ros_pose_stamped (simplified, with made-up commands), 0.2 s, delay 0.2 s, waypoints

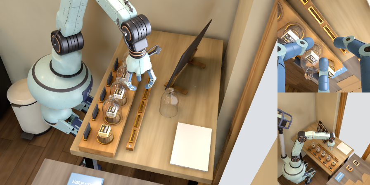R 371 -255 201, 5 4 -100, 37 -93 -2, 38, tips 0 -27 146, 23 14 147, -24 13 146. Base. Camera 555 -1059 1013, -16 67 -72, 97 23 0
pose: {position: {x: 0.3713, y: -0.2548, z: 0.2012}, orientation: {x: -0.982, y: -0.187, z: -0.027, w: 0.015}}
gripper: {position: 0.0381}
thumb: {thumb_x: 0.0000, thumb_y: -0.0271, thumb_z: 0.1463}
index: {index_x: 0.0234, index_y: 0.0136, index_z: 0.1467}
middle: {middle_x: -0.0236, middle_y: 0.0132, middle_z: 0.1464}
base: {forward: 0.0000, left: 0.0000, turn_left: 0.000}

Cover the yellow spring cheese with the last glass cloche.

pose: {position: {x: 0.4230, y: -0.2259, z: 0.1882}, orientation: {x: -0.990, y: -0.135, z: -0.028, w: 0.018}}
gripper: {position: 0.0392}
thumb: {thumb_x: 0.0000, thumb_y: -0.0279, thumb_z: 0.1462}
index: {index_x: 0.0232, index_y: 0.0136, index_z: 0.1468}
middle: {middle_x: -0.0232, middle_y: 0.0130, middle_z: 0.1458}
base: {forward: 0.0001, left: -0.0001, turn_left: 0.000}
